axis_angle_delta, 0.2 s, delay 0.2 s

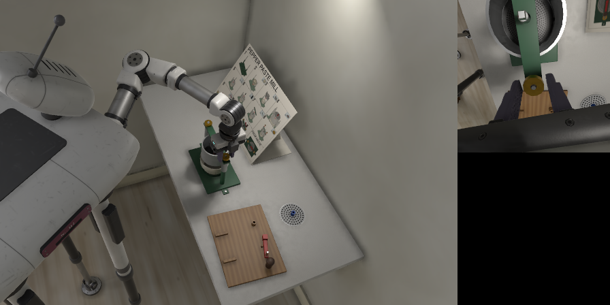R 572 -269 186, 1 1 -100, 87 -49 0, 37. Camera -199 -634 1304, 56 26 -79, 52 -85 9

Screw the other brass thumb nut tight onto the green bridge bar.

position: 0.0 0.0 0.0; rotation: -0.01 0.00 1.00 50.9
